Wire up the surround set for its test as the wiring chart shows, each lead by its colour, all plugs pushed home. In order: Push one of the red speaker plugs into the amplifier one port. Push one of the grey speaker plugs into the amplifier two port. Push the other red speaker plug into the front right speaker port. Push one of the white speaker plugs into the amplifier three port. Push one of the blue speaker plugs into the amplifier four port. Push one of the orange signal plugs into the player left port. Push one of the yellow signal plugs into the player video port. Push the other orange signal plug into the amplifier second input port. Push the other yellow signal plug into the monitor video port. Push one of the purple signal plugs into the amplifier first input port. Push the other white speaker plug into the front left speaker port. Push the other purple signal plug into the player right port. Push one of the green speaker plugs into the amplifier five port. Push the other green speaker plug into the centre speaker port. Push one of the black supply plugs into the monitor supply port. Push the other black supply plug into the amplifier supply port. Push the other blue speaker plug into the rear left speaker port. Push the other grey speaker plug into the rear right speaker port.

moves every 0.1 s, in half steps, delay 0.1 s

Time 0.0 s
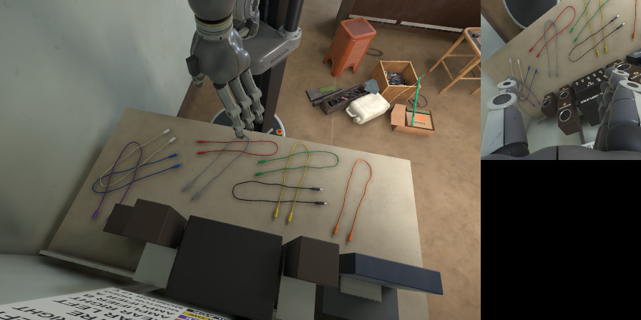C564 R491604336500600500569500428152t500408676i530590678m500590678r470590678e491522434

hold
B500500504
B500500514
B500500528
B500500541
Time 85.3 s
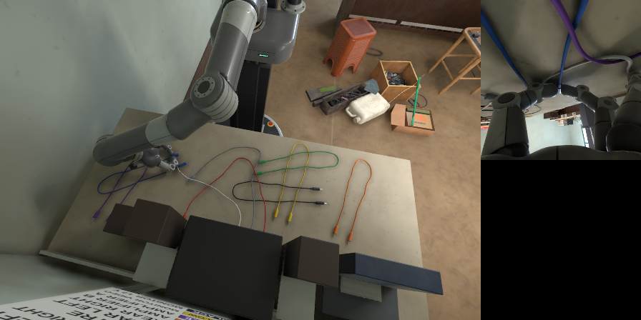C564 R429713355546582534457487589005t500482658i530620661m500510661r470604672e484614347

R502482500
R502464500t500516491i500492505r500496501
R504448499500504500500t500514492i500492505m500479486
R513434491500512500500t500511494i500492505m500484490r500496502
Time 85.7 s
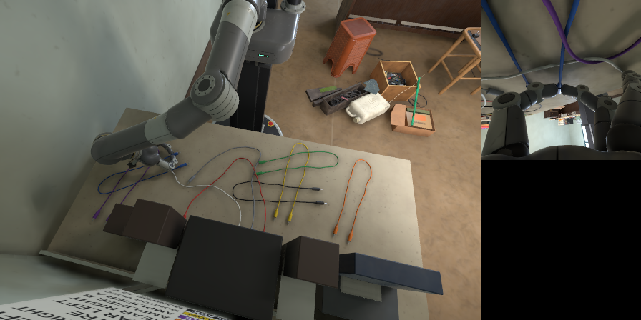C564 R429709356547582534457487589004t500483658i530612667m500510661r470597675e485611346

R523428483502522499500t500508496i500492505m500488493
R533434473504536499500t500509495i500492505m500487492r500499501e512436495
R545444466506546501500t500510494i500491504m500485490
R552456461506552499500t500512493i500492504m500483489r500501499
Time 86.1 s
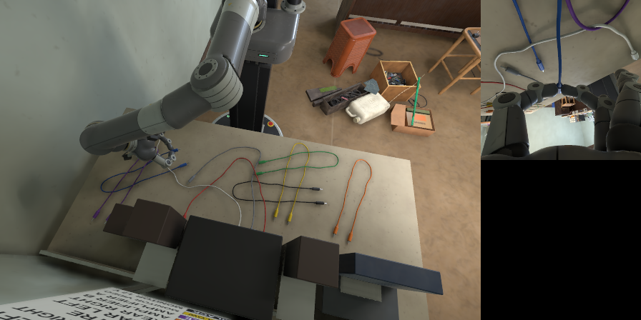C564 R434695352552582526473486595004t500483659i530603672m500510661r470593677e488598345

R555466458507556497500t500513492m500480487
R553476457507558497500t500514492m500479486
R555480458507558497500t500516490m500477484
R557484458507556497500
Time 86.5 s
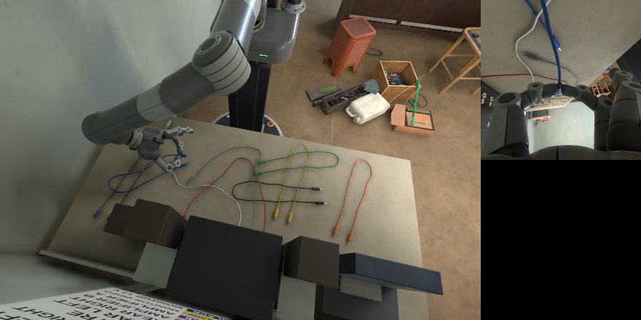C564 R446687342559581507514481597004t500483659i530595676m500510661r470594676e492584345

R555488458505556497500e536456504
R555492460505556497500
R557496460505556497500
R559500459505556495500
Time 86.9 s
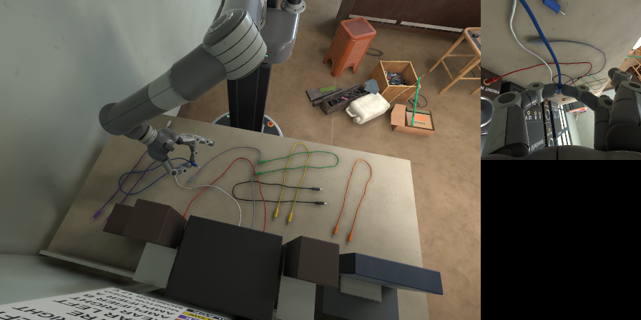C564 R458684332558580485554476581004t500483659i530595676m500510661r470594676e500573346

R557504458503556495500
R557508458503556495500e555472511
R557510458503556495500
R559514459501556494500
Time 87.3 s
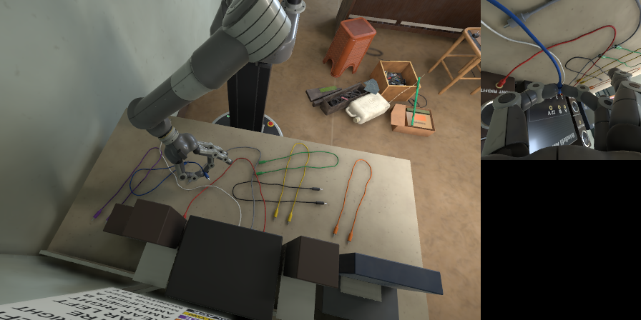C564 R471685322550579464582471550004t500483659i530595676m500510661r470594676e511565348

R559520459501556494500
R560528457501556494500e566490516
R558536456501554494500e569502514
R549542456499548496500
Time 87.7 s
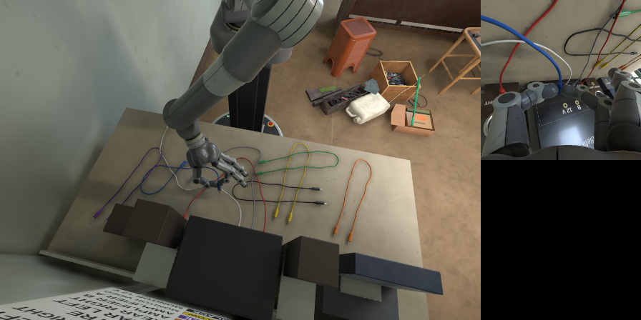C564 R484689312534578447593466510004t500483659i530595676m500510661r470594676e524560351

R537544455499540498500
R521542454499526498500
R509538453498514500500
R496530456500506500500
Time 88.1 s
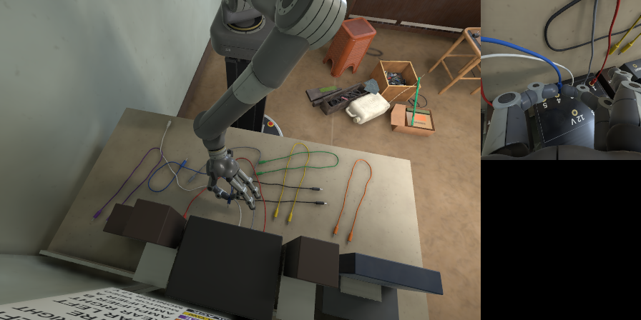C564 R492699302519577439591463482004t500483659i530595676m500510661r470594676e533564353

R492522465
R493512478
R498506489t500514491i500499500m500479486
Rt500510494i500497501m500484491r500498501
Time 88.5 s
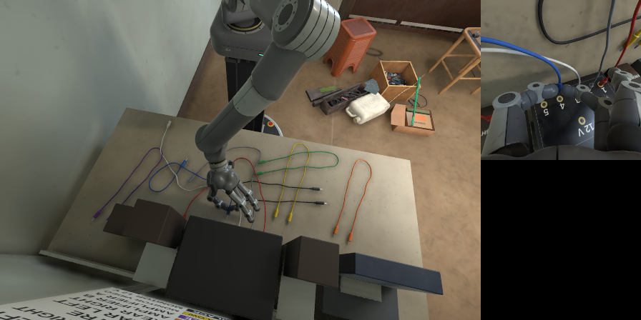C564 R491704295518577438590462480004t500483659i530595676m500510661r470594676e532569351

R498500500t500508495m500488493
Ri500499500r500499501e508504502
Ri500501500
Rr500501500
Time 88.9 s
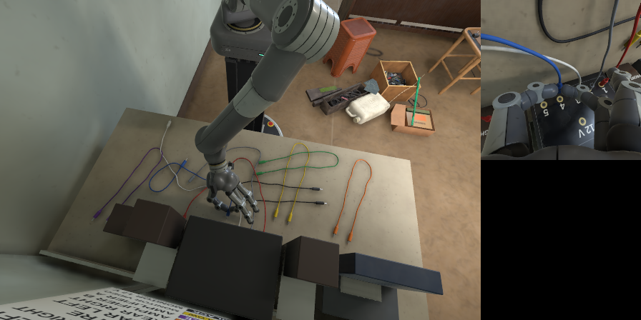C564 R491704294518577438590463480004t500483659i530592677m500510661r470593677e533570351

hold
hold
hold
Ri500502499r500502499
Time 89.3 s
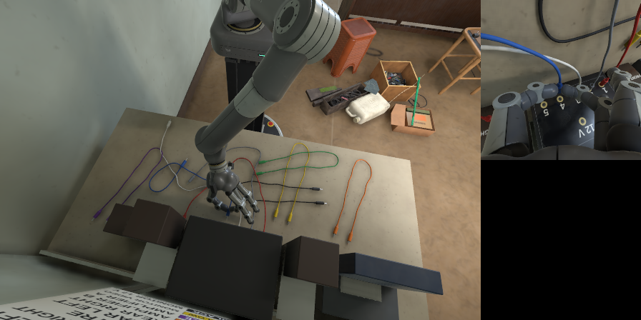C564 R491704294518577438591463480004t500483659i530594677m500510661r470594677e533570351

Ri500514493r500514493
hold
Ri500513492r500513492
Ri500513492r500513492
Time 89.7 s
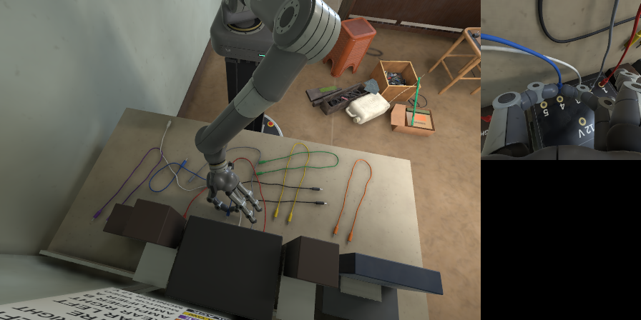C564 R491704294518577438591463480004t500483659i530604672m500510661r470604672e533570351

Ri500513491r500513491
Ri500512491r500512491
hold
Ri500505496
hold
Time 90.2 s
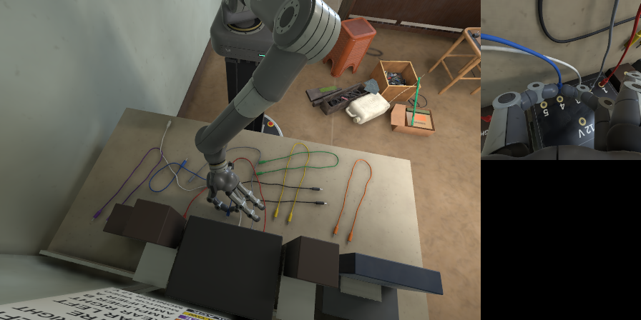C564 R491704294518577438591463480004t500483659i530618663m500510661r470618663e533570351

hold
Ri500505496r500505496
Ri500504496
Ri500504496
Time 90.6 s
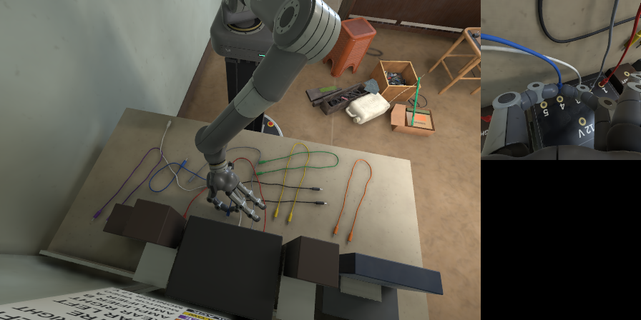C564 R491704294518577438591463480004t500483659i530622659m500510661r470619662e533570351

Rr500505496
Rr500505496
Rr500504496
hold
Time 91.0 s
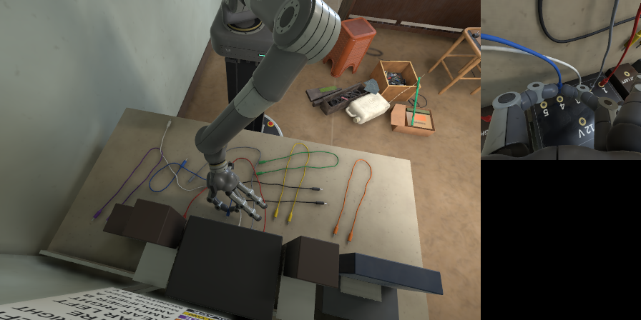C564 R491704294518577438591463480004t500483659i530626656m500510661r470624658e533570351

hold
hold
R499500494
R497498485498498500500
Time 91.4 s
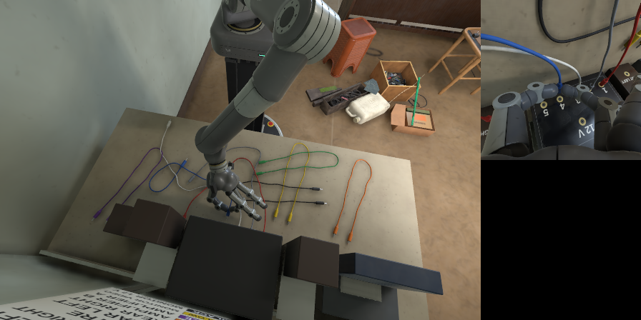C564 R491704294518577438591463480004t500483659i530626656m500510661r470623658e533570351

R494498472498496501500
R493498461498496501500
R492498463
R492498473500498500500
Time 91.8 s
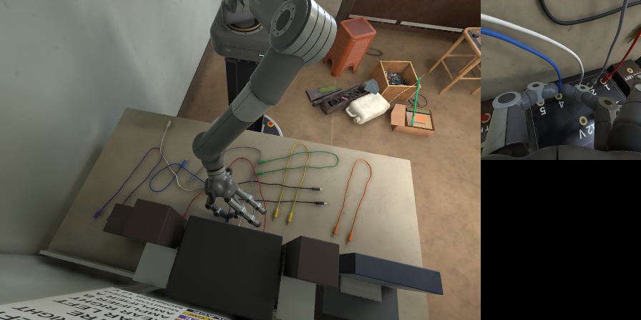C564 R490704287519576437591463483004t500483659i530626656m500510661r470623658e531571350

R496498483
R498500491
hold
hold
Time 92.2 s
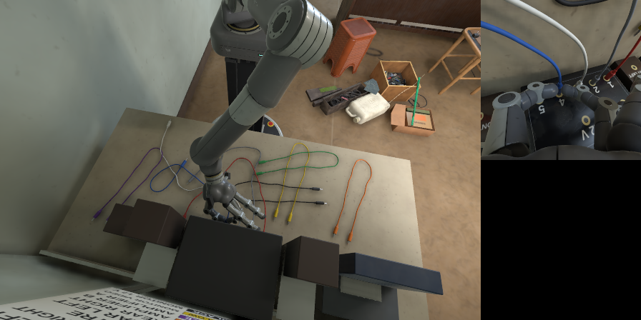C564 R489704284520576438591463483004t500483659i530626656m500510661r470623658e530572349

hold
hold
hold
hold
R499500498
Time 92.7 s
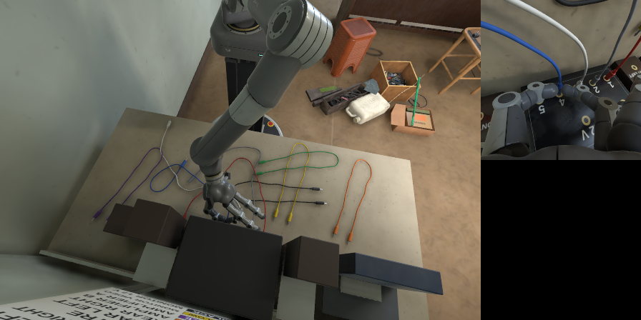C564 R489704284519576438591463483004t500483659i530626656m500510661r470623658e530572349

R499500494
R498500491
R498498491498498500500
R498498489498496500500
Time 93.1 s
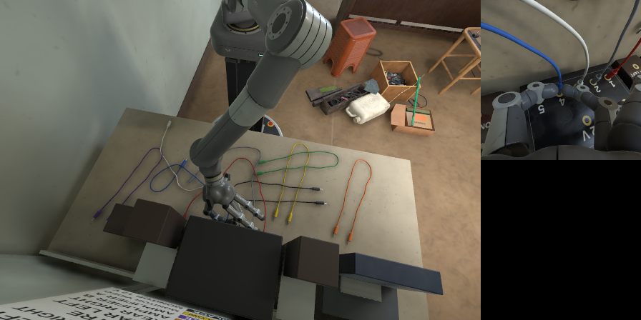C564 R489704282520576438591463484004t500483659i530626656m500510661r470623658e530572349

R496498489498496501500
R496498489
R499498487498498500500
hold
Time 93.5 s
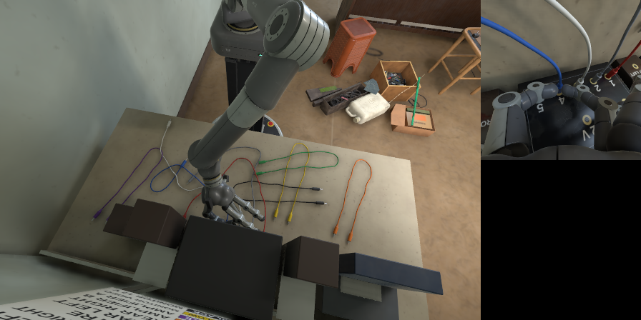C564 R489704281521575437592463486004t500483658i530626656m500510661r470623658e529573349

hold
hold
R499500498t500504498m500494497r500502498
R498502500t500501500m500499500r500501500
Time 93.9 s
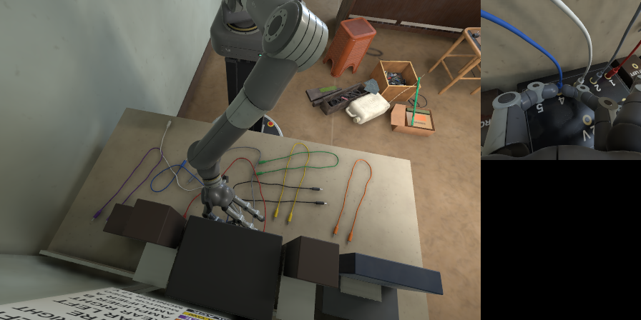C564 R489704281521575437592463487004t500483658i530626656m500510661r470623658e528573349

Rt500498500m500501500
R500502500498500501500t500497500m500503500e508506500
R501504502493498503500t500495500m500504500r500500501e507514497
R505506505487496501500m500507500
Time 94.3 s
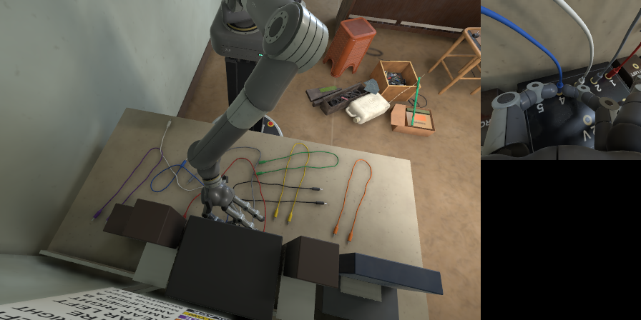C564 R489704280521574436592463488008t500481659i530626656m500512661r470623658e528574348

R503508507485496501500t500499499i500499501m500505499r500501500
R503506507485496501500t500501499r500501499
R503506507487498501500
R501504504489498502500
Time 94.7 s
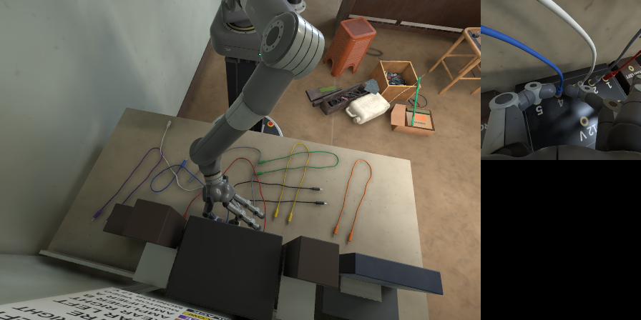C564 R489705282522567429593463494015t500479658i530625656m500517660r470624658e527577347

R501502502
hold
R500500500498500500500
hold
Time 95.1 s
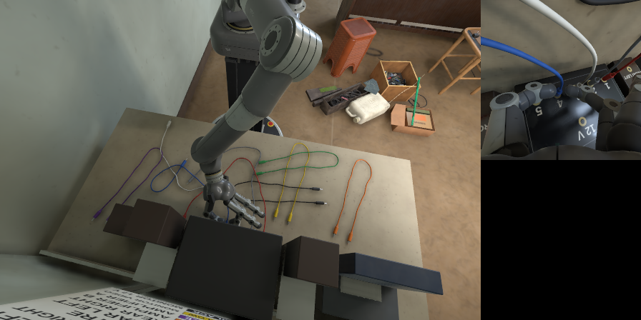C564 R490706282523565427593463496015t500480658i530625656m500518660r470624657e527578347

hold
Rt500505500m500496500
Rm500495500
Rt500505500m500495500
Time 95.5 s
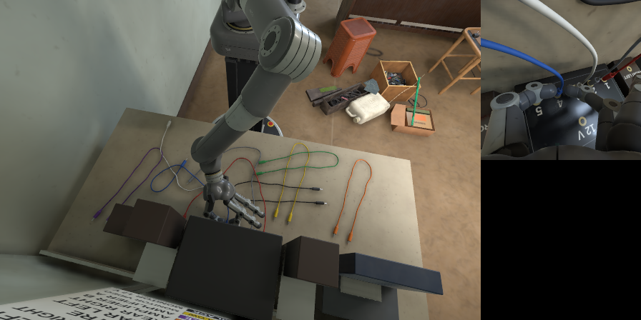C564 R489706282523564427593463496011t500482658i530625656m500516660r470624657e526579347

Rt500499500m500495500
Rt500500499i500499501m500497498
R500500500t500505497i500494505m500490494r500496503
Rt500511494i500493506m500485490r500493506
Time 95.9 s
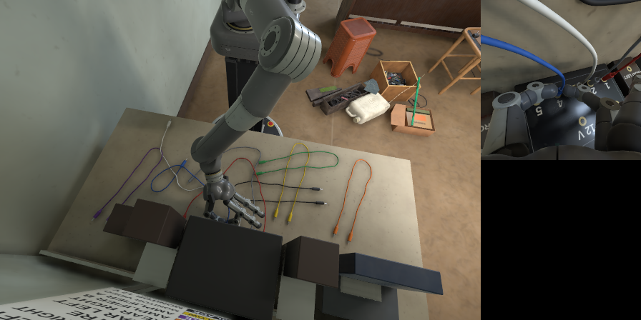C564 R489706282523564427593463496006t500482658i530625657m500512660r470624657e526579347

Rt500513493i500493506m500481488r500493506
Rt500514492i500492506m500481488r500492506
Rt500514492i500492506m500480488r500492506
Ri500492506r500492506
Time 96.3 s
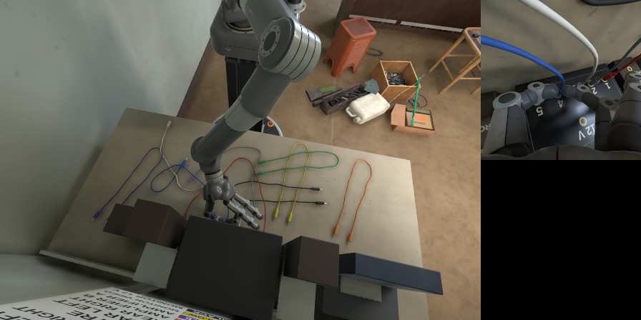C564 R489706282523564427593463496004t500484658i530615664m500511659r470615665e526579347

Rt500515491i500492505m500479487r500492505
Ri500492505r500492505
Ri500492505r500494504
Ri500492505r500493504
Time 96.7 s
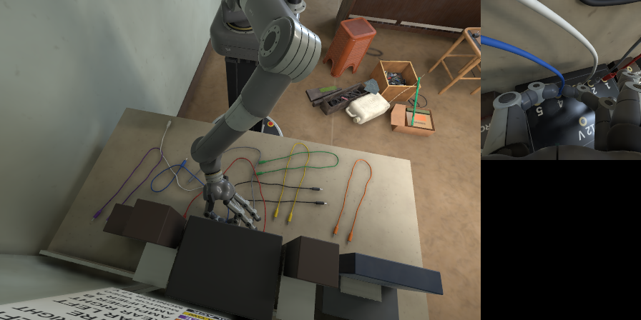C564 R489706282523564427593463496004t500484658i530606671m500511659r470606671e526579347

hold
Rr500498501
R500498498i500499500r500498501
R501498494
R500498490
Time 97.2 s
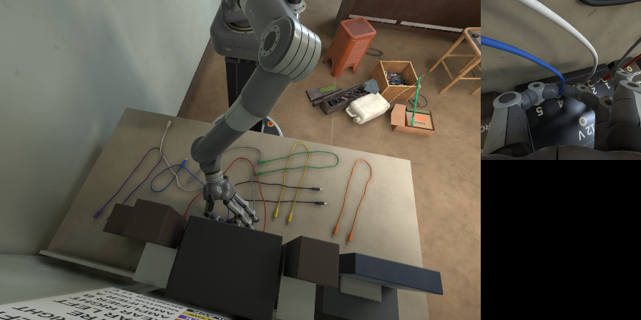C564 R489706282523564427593463496004t500484658i530599675m500511659r470601674e526579347

R499496485i500498501r500498501
R496494481
R497494479i500497501
R495494476
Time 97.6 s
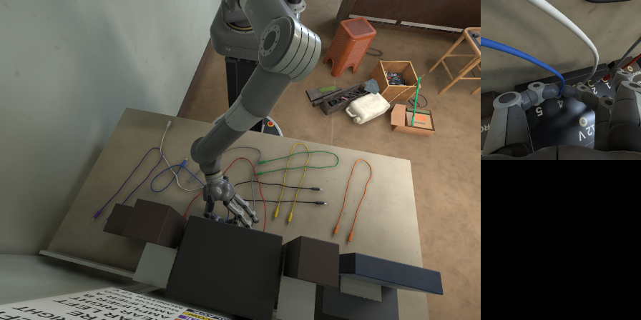C564 R489706281523565427593463496003t500484658i530598675m500511659r470599675e526579347

R497496477
R496494481i500498501r500499500
hold
hold
